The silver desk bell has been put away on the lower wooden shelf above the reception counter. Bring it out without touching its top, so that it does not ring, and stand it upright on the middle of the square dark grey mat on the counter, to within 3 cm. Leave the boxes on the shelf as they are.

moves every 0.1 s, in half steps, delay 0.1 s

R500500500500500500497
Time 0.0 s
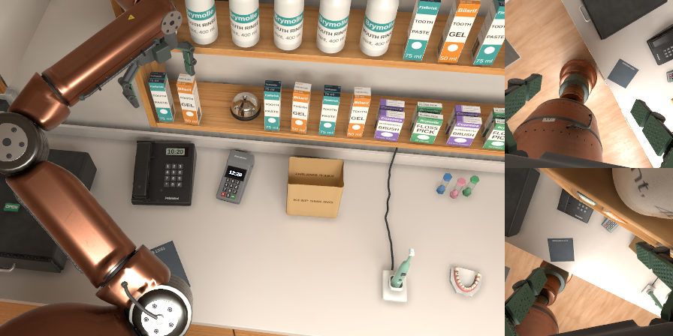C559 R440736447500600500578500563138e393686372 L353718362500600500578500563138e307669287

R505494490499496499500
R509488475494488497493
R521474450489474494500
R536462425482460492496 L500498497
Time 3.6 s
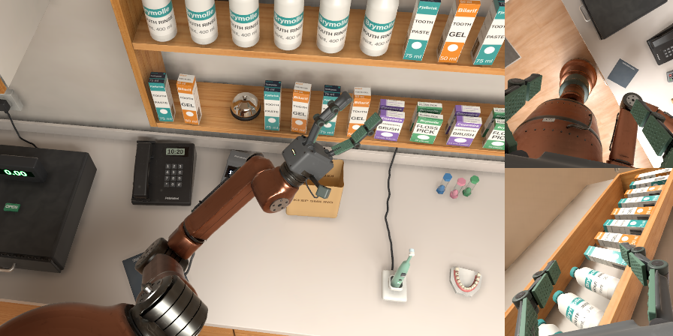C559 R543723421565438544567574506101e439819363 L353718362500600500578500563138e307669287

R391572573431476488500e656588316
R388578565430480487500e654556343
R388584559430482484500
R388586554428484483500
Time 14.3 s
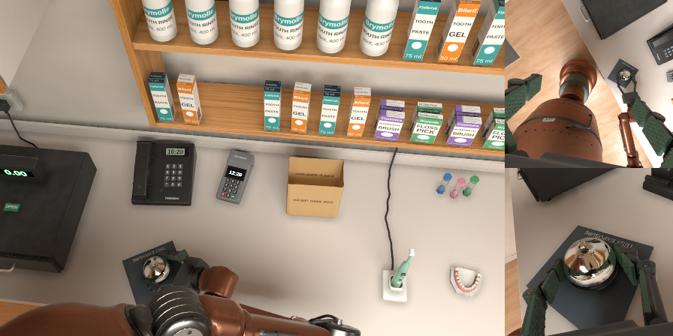C559 R419868389424554535541500591083e535796318 L353718362500600500578500563138e307669287

hold
hold
hold
hold
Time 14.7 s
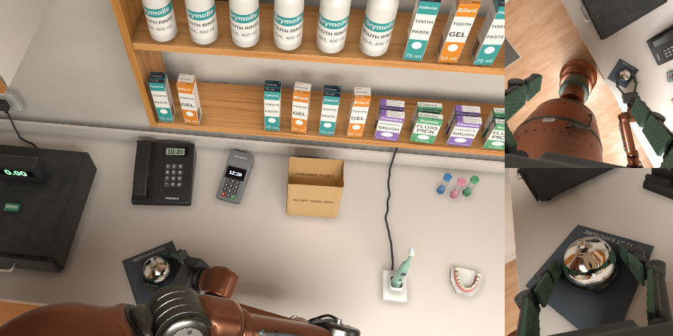C559 R419869389424555535541500591106e535796318 L353718362500600500578500563138e307669287

hold
R500498500
R506488497
R514476492500500500505
R526454487
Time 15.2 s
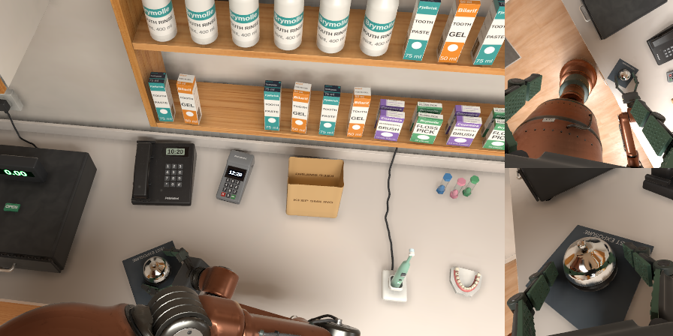C559 R420867389424555535541500591109e536795317 L353718362500600500578500563138e307669287

R537436481500500500512
R542414480
R543402479500500500511
R539400480
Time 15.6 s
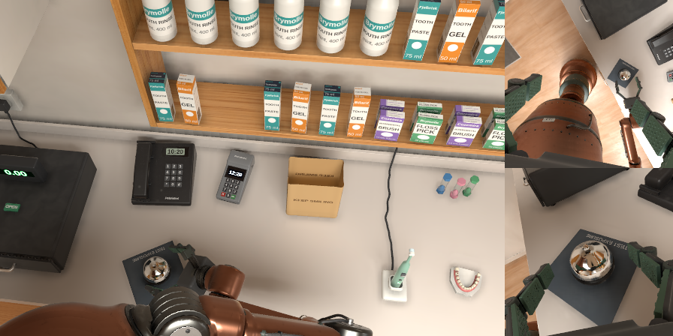C559 R427855386424555535541500591125e543784315 L353718362500600500578500563138e307669287

R533410482501500501505
R524430488
R517450492
R509472495
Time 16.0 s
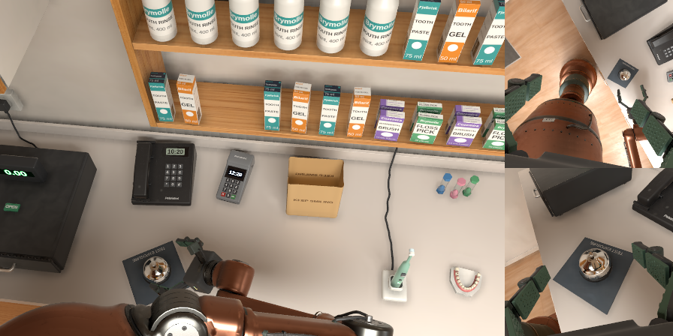C559 R432842383424555535541499591130e549772313 L353718362500600500578500563138e307669287

hold
R501496499500500500500
hold
R500500500
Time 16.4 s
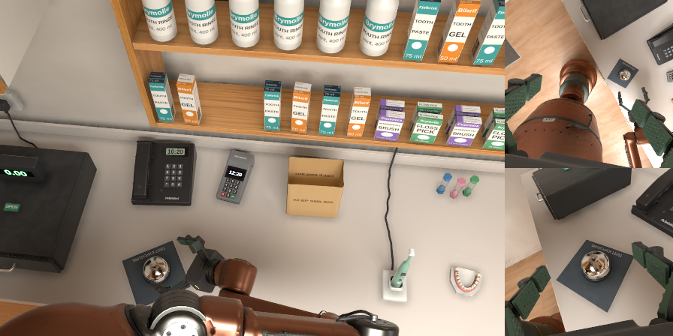C559 R432840383424555535541500591130e549770312 L353718362500600500578500563138e307669287

hold
hold
hold
hold
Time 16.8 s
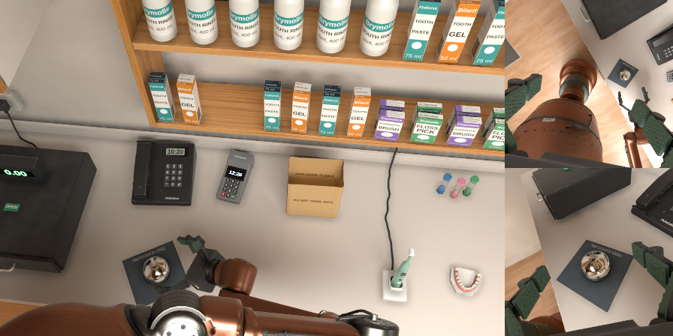C559 R432840383424555535541500591130e549770312 L353718362500600500578500563138e307669287

hold
hold
hold
hold
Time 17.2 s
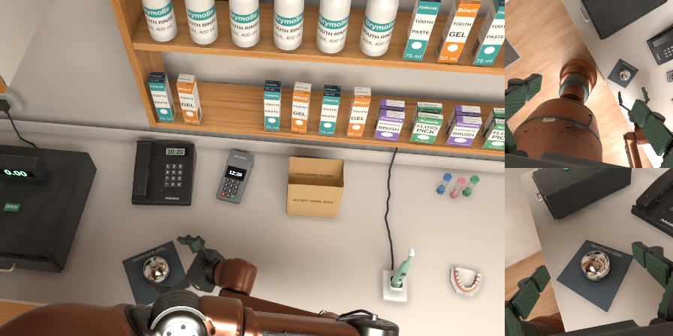C559 R432840383424555535541500591130e549770312 L353718362500600500578500563138e307669287

done
